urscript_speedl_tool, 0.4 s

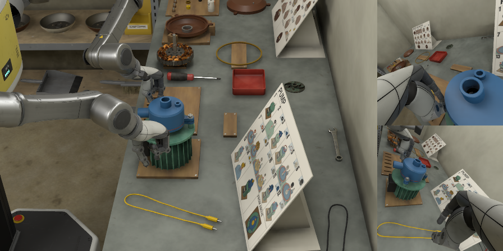R -139 1020 1252, 0 100 0, 75 0 66, 9, tips 16 32 134, 17 69 136, 7 47 81, -11 44 71. L -145 1075 1595, 10 99 -8, -58 -1 -81, 0, tips 17 -40 133, 17 -63 134, 7 -47 75, -11 -44 66. Base. Camera 1246, -2 59 81, 100 4 0

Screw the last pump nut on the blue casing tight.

speedl(in_tool([0.001, 0.000, -0.001, 0.00, 0.00, 0.00]), a=5) # right
rq_move(232) # right
set_thumb([0.000, 0.000, 0.000]) # right
set_index([0.000, 0.000, 0.000]) # right
set_middle([0.000, 0.000, 0.000]) # right
set_ring([0.000, 0.000, 0.000]) # right
speedl(in_tool([-0.001, -0.003, 0.001, -0.23, -0.01, 1.79]), a=5) # left
rq_move(255) # left
set_thumb([-0.001, 0.010, 0.008]) # left
set_index([-0.002, -0.007, 0.007]) # left
set_middle([0.001, -0.001, -0.011]) # left
set_ring([0.000, -0.003, -0.010]) # left
set_base([0.000, 0.000, 0.000])
